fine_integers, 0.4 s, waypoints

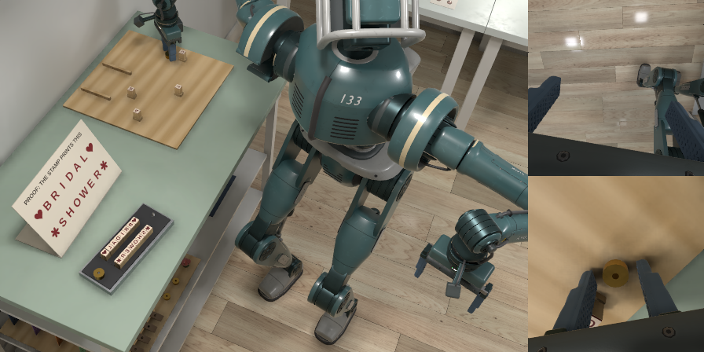R -50 -671 26, 1 0 -100, -41 -91 0, 43. L 296 433 302, 0 0 -100, 0 -100 0, 110. Base. Camera 1044 499 1456, -50 -35 -79, -63 78 5
-4969,-67109,2588,-30698,6577,-172,4292,29586,43313,30184,31411,-12,-1,11000,0,0,0

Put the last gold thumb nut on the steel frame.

-4966,-67099,2221,-30711,6581,-157,1153,29584,43325,30174,31412,-10,0,11000,-4,5,1
